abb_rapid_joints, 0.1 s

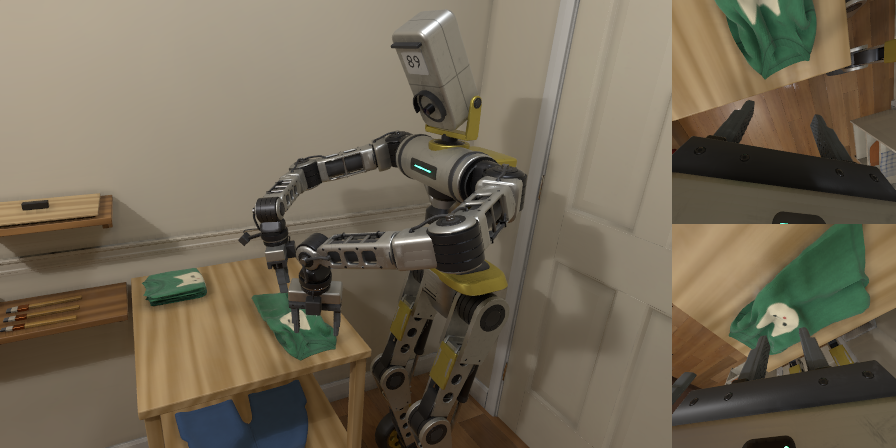R joints 73 20 -83 78 83 -90 79, 464 -63 912, -15 5 -99, -36 -93 1, 41. L joints 86 38 -104 93 95 -69 -65, 450 143 902, -8 -15 -99, -88 47 0, 78. Torso joints 458. Base. Camera 748 950 1488, -36 -86 -36, -93 38 2
T_ROB_R: MoveAbsJ [73.5,20.1,-82.9,78.4,83.4,-90.3,78.8], vmax, fine, tool0;
T_ROB_R: g_MoveTo 41.1;
T_ROB_L: MoveAbsJ [86.1,38.2,-104.2,93.0,95.2,-69.4,-65.0], vmax, fine, tool0;
T_ROB_L: g_MoveTo 78.0;
Set_torso [457.9];
Set_base [0.0,0.0,0.0];

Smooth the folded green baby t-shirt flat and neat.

T_ROB_R: MoveAbsJ [72.6,24.0,-82.1,80.6,82.2,-88.9,85.6], vmax, fine, tool0;
T_ROB_R: g_MoveTo 38.1;
T_ROB_L: MoveAbsJ [86.5,35.5,-103.9,91.4,94.9,-70.5,-67.1], vmax, fine, tool0;
